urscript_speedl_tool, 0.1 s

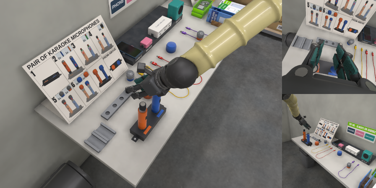R -9 595 495, -53 75 38, 59 0 81, 38. Base. Camera 815, 1 79 62, 100 -1 0

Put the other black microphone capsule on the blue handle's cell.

speedl(in_tool([0.027, 0.107, 0.186, 0.19, 0.09, -0.15]), a=5)
rq_move(169)
set_base([0.000, 0.000, 0.00])
